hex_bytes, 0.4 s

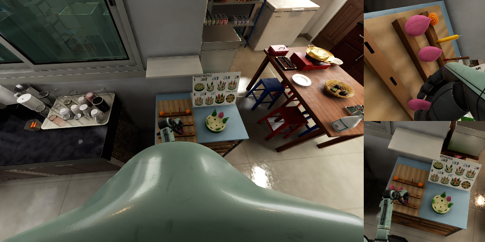R -10 882 419, 52 83 -22, -8 30 95, 19, tips 20 37 149, 31 75 150, 8 75 150, -14 49 80. Camera 952, 0 86 50, 100 0 0

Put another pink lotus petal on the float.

81C80382F800800800FBA80284D80180179F8028007AF801800800800
